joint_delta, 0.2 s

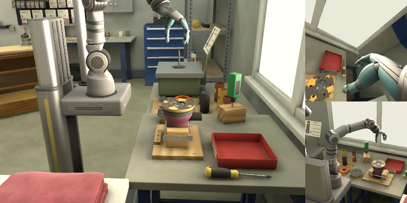R joints -8 -3 -47 90 -1 53 -2, 411 -272 404, 3 -2 -100, 80 -59 4, 64, tips 13 1 104, 17 78 105, 3 78 106. Torso joints 518. Base. Camera 397 -1211 521, -7 94 -34, 100 7 -2

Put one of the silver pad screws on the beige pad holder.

R500500500506500494499501t500500500i500500500m500500500 B500500500
